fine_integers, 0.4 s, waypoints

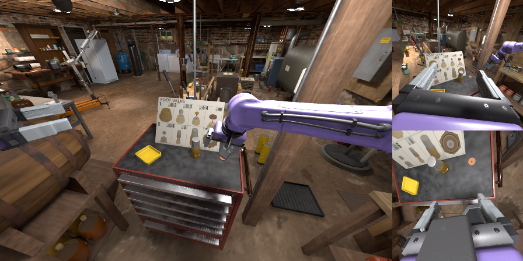R 507 -68 234, 40 16 -90, -9 -97 -21, 94. L 412 369 404, 74 -67 -7, -67 -74 -7, 94. Base. Camera 130 3 567, 82 4 -57, 5 -100 0
50716,-6838,23416,-28867,2014,-5833,9400,41216,36944,40412,18531,-7913,17829,9400,0,0,0

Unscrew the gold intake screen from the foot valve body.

51331,-6596,23107,-28912,2026,-5732,9400,41942,37081,40112,18560,-7887,17755,9400,9012,426,989
